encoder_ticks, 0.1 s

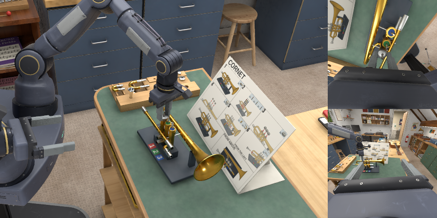R joints 39 -38 -15 137 65 72 59, 291 -263 399, 86 48 -15, 50 -86 13, 110. L joints 1 45 26 82 -40 70 -5, 529 111 158, -1 1 -100, -67 -74 0, 26. Torso joints 576. Base. Camera 541 -982 1130, -1 76 -65, 99 7 7
2488,1616,1873,3606,2787,2870,2721,110,2062,2559,2344,2977,1594,2845,1996,26,576,0,0,2048

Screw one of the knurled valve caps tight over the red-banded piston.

2488,1614,1875,3604,2787,2871,2725,110,2095,2571,2405,2976,1552,2863,1760,17,574,0,0,2048
